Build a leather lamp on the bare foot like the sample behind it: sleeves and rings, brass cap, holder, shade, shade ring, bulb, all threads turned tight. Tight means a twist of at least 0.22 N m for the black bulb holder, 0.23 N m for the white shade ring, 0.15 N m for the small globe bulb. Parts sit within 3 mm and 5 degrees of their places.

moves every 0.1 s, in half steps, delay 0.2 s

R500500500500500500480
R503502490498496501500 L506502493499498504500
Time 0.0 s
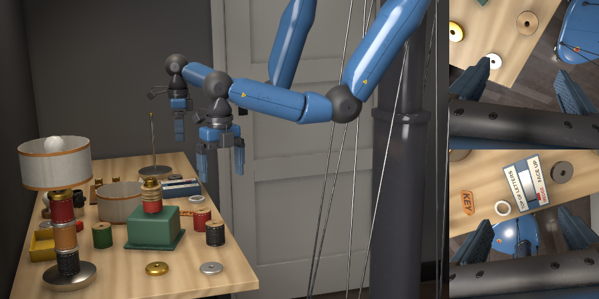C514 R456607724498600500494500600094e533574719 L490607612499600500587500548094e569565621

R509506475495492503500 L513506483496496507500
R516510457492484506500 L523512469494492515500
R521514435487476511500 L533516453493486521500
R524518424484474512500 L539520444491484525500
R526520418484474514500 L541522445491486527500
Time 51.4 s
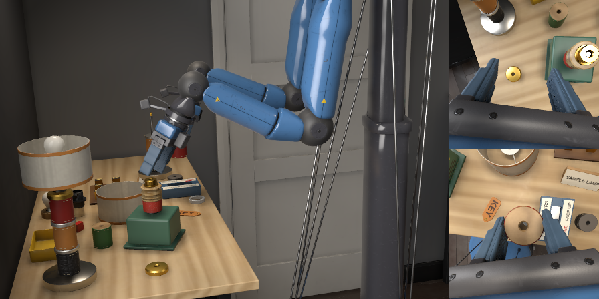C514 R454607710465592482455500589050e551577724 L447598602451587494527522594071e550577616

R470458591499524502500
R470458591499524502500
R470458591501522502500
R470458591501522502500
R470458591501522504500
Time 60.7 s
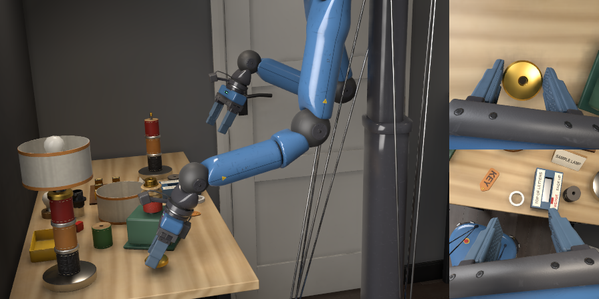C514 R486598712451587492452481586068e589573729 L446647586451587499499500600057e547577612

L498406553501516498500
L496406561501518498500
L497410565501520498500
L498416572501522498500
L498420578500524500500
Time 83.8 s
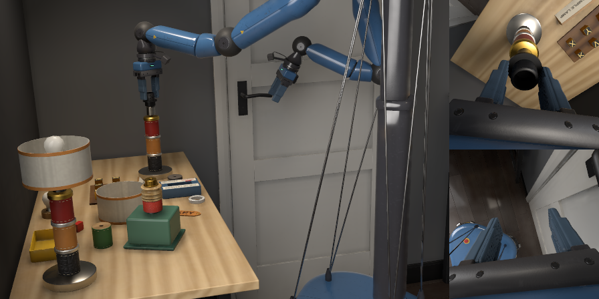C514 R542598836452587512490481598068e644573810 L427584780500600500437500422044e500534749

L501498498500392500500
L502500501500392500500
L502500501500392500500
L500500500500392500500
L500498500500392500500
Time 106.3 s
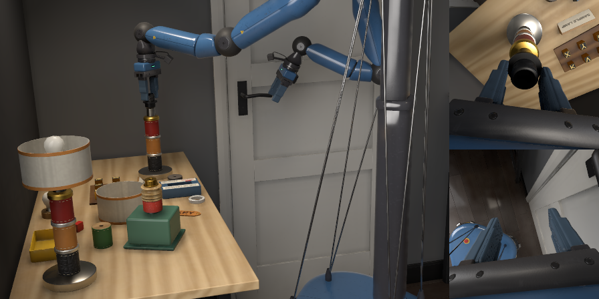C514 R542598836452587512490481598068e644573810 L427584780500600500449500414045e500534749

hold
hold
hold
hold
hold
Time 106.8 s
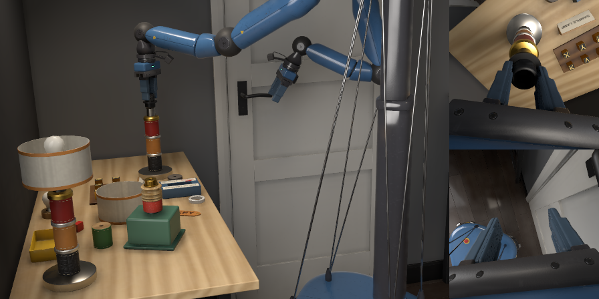C514 R542598835452587512490481598068e644573810 L427584780500600500449500414034e500534749

L500500500500508500500
L500500500500542500500
L500500500500576500500
L500500500500590500500
L500500500500592500500
L500500500500594500500
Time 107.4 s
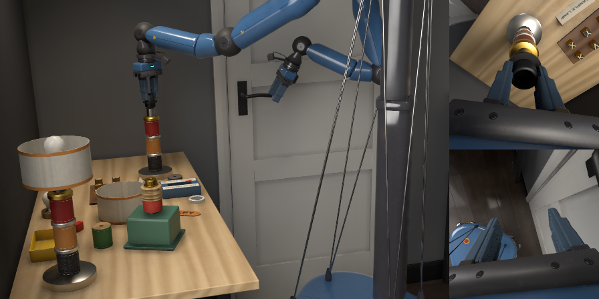C514 R542598836452587512490481598068e644573810 L427584780500600500426500433034e500534749

L499500502500594500500
L499500502500594500500
L500500500500594500500
L500500500500594500500
L500500500500592500500
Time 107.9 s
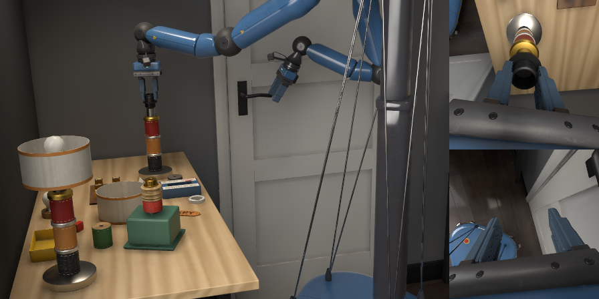C514 R542598835452587512490481598068e644573810 L427584780500600500401500517034e500533749

L500500500500582500500
L500500500500570500500
L499500502500558500500
L499500502500544500500
L499500502500526500500
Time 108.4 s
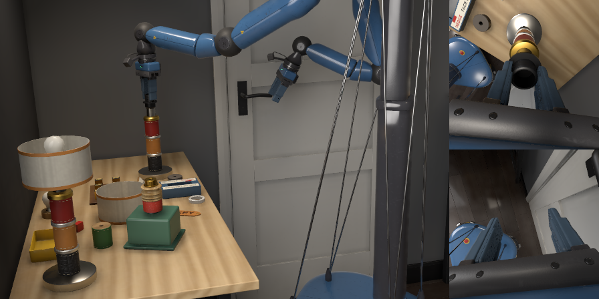C514 R542598836452587512490481598068e644573810 L427584780500600500448500586034e500534749

hold
hold
L500500500500504500518
hold
hold
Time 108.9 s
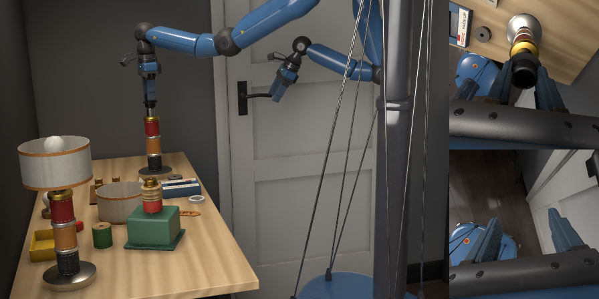C514 R542598835452587512490481598068e644573810 L427584780500600500461500592034e500534749

hold
L500500500
hold
hold
L500478500
L497458497499500502478
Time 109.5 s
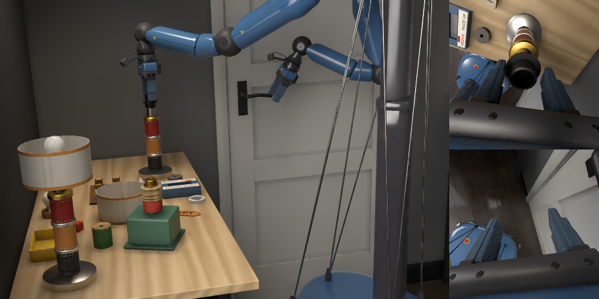C514 R542598836452587512490481598068e644573810 L427584780500600500463500593052e500534749

L478452482500498506500
L459462460501498513500
L460490432498496516500
L472518410495496517500
L484534403494496515500
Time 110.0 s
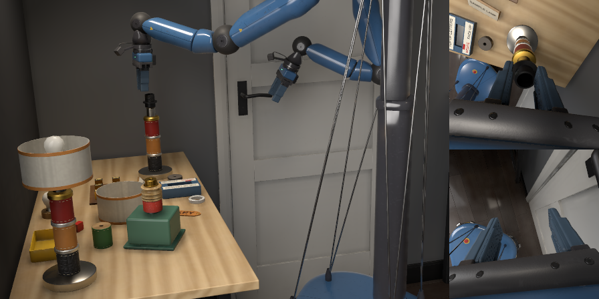C514 R542598836452587512490481598068e644573810 L420575774493600500462497592030e498532747

L494540403492494514500
L500542405492494514500
L504542406493496513500
L505542408493496511500
L505544408493494511500
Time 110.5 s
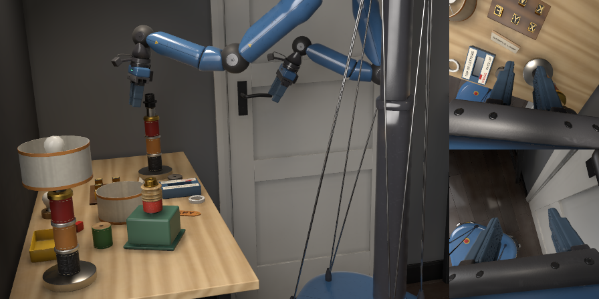C514 R542598835452587512490481598068e644573810 L417585747479598493458497591030e504546735

L508546407491494510500
L510546407491496510500
L511546410493496511500
L512546408493494511500
L512544408493494511500
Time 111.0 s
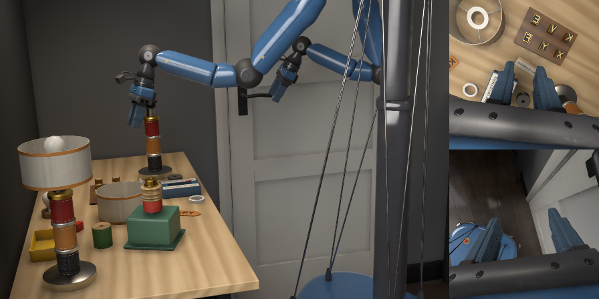C514 R542598835452587512490481598068e644573810 L419598721470594486454499589030e514557724

L511544410493496511500
L511546410491496510500
L511546410491496510500
L512546408493496511500
L512544408493496511500
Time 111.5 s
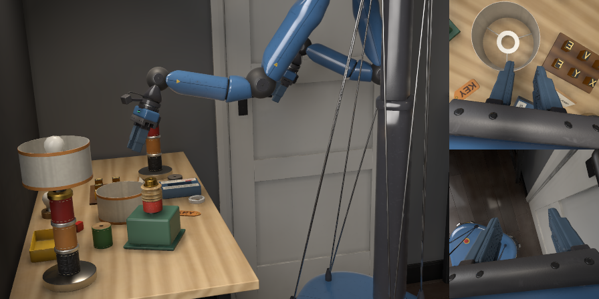C514 R542598836452587512490481598068e644573810 L422612693461589477450500586030e525564714

L513544412493494511500
L511540418493494511500
L508532436496498509500
L505522456497498505500
L504510478
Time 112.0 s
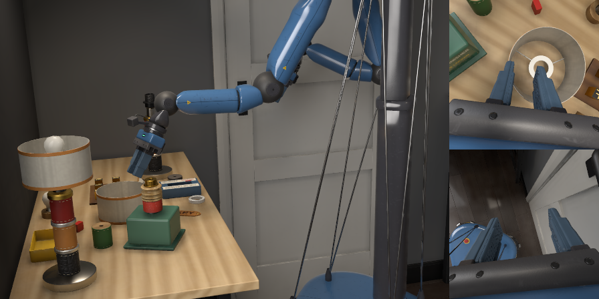C514 R542598835452587512490481598068e644573810 L425623671454584471446500584030e528566708

hold
hold
hold
hold
hold
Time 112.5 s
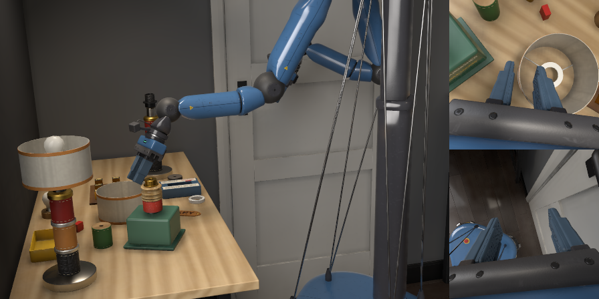C514 R542598836452587512490481598068e644573810 L425625667453583470446500584030e529566706

L497516495
L492534490
L489546487
L488550489
L491542494
L495526497
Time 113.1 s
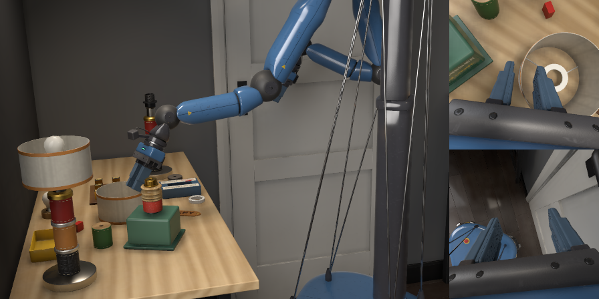C514 R542598836452587512490481598068e644573810 L424632665453583470446500584030e526564705

L499510498
L501502498
hold
L500500500500500500495
hold
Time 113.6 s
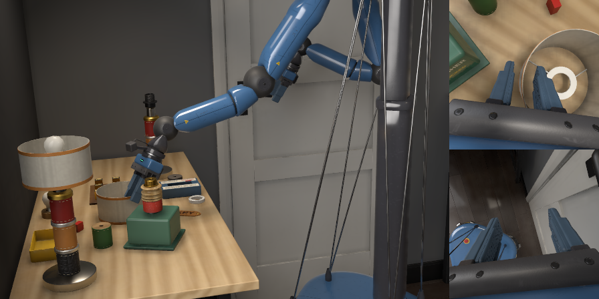C514 R542598836452587512490481598068e644573810 L422638664453583470446500584030e521561703

hold
L500498500
hold
L500498500500500500495
hold
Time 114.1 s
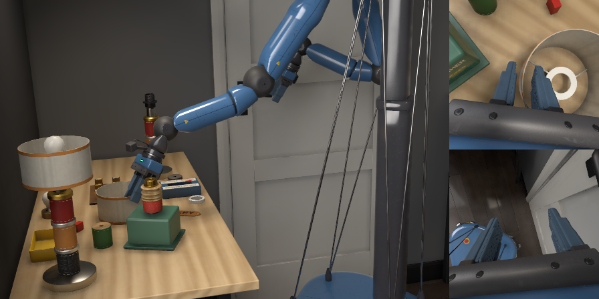C514 R542598835452587512490481598068e644573810 L422638664453583470446500584025e521561703

L500500500500500500495
hold
L500500500500500500495
hold
L500498500500500500497
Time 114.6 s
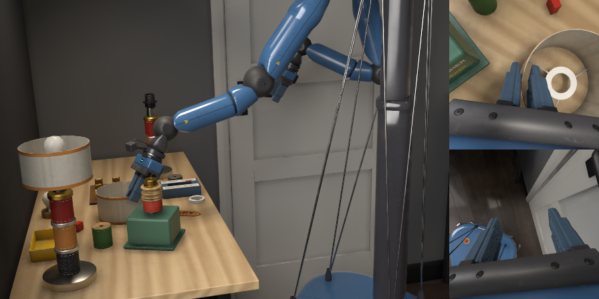C514 R542598836452587512490481598068e644573810 L422639664453583470446500584015e521561703

hold
L500498500499500502497
hold
hold
L502500501500500500505
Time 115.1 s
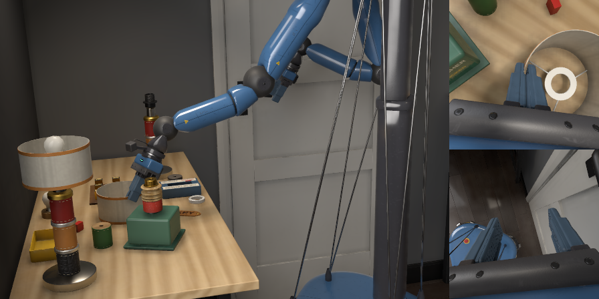C514 R542598836452587512490481598068e644573810 L422638664453583470446500584004e521561703

hold
hold
hold
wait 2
L500478500
L499454502
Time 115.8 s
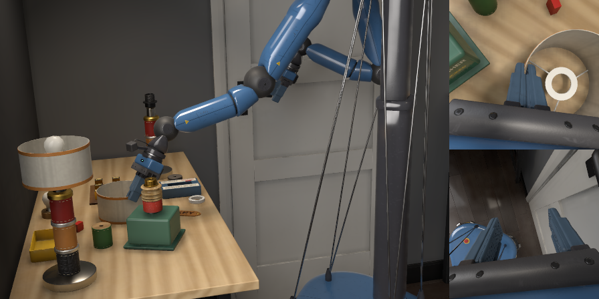C514 R542598836452587512490481598068e644573810 L422639664453583469446500584004e521561703

L501432511502502501500
L503416519502504501500
L506408533501504498500
L505408543501504498500
L504408547500506500500
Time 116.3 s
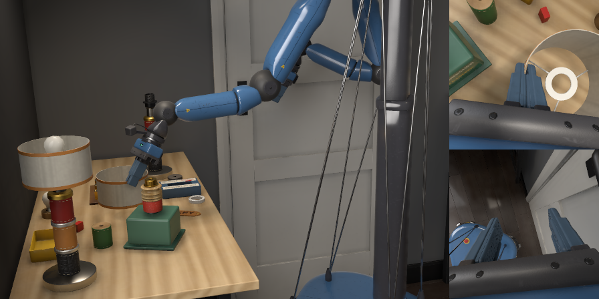C514 R542598835452587512490481598068e644573810 L423624666452583471447499585004e527565705

L504408547500506500500
L506410549500506500500
L505410551500506500500
L506412555501506498500
L505412559501508498500
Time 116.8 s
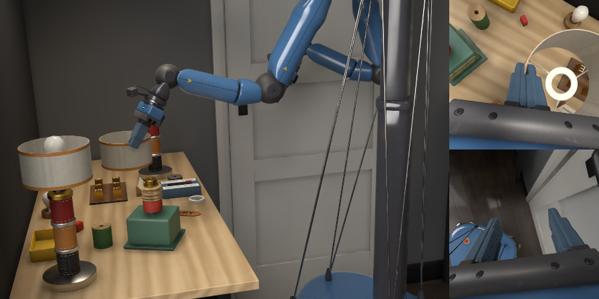C514 R542598836452587512490481598068e644573810 L424599679451583473452500587004e530567710

L507416562500508500500
L508418566502508501500
L507422570502508499500
L507428574501510498500
L510434581500510500500
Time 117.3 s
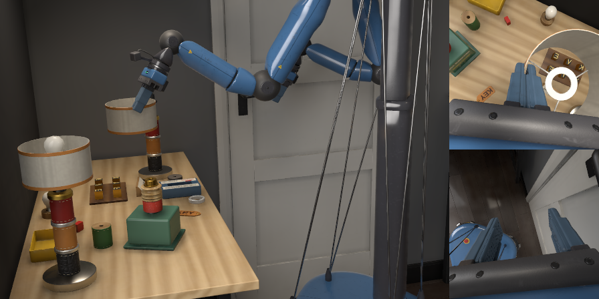C514 R542598836452587512490481598068e644573810 L427575695450583477458500591004e526565715

L510440587500510500500
L511454594500512500500
L510466598502512501500
L511478600502512501500
L513490601500514500500
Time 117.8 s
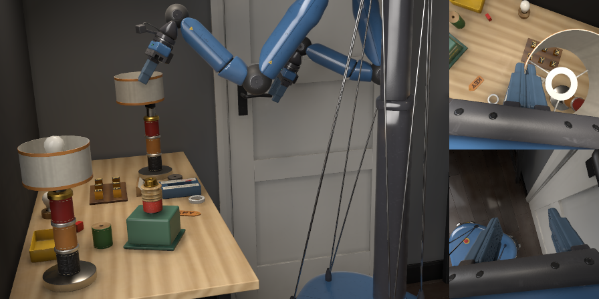C514 R542598836452587512490481598068e644573810 L430558718448584482467500594004e520562723

L514496603499514502500
L514498605501514502500
L514500603502512501500
L512498598500512500500
L510498581500510500500
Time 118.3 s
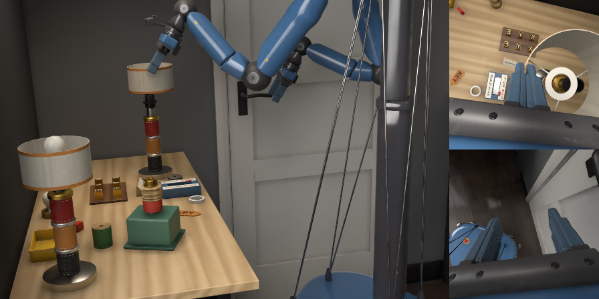C514 R542598836452587512490481598068e644573810 L434556747446583489480500598004e522561735

L508500556502508501500
L505500528
hold
hold
hold
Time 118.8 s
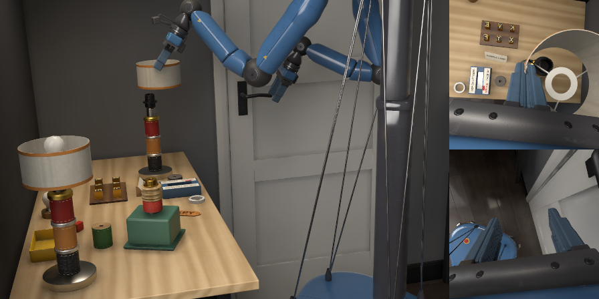C514 R542598836452587512490481598068e644573810 L436556766445583493487500599004e523559743

L482504489498500499500
L464508480
L459516477498500499500
L462524478498500499500
L477530484499500498500
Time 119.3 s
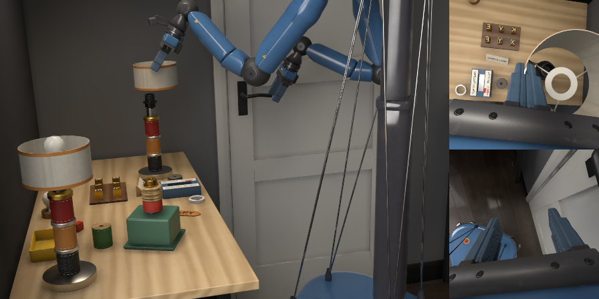C514 R542598836452587512490481598068e644573810 L431557763445583492487501599004e520558742

L493534494
L502534501
L504530501
L502524501
L500520500
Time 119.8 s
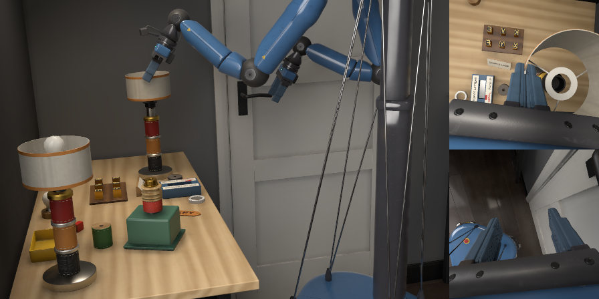C514 R542598835452587512490481598068e644573810 L427565761446584491487502599004e521559740

L500522500
L500522500
L500520500
L502518499499500502520
L502512499
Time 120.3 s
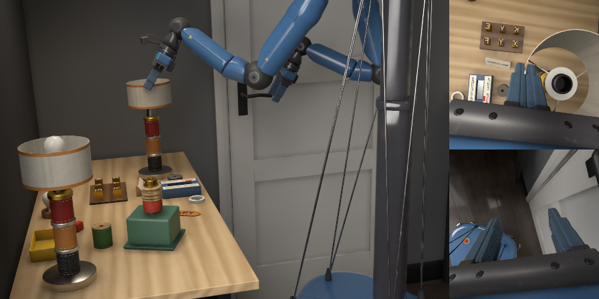C514 R542598836452587512490481598068e644573810 L427572761446584491487502599004e523561739

hold
hold
hold
hold
hold
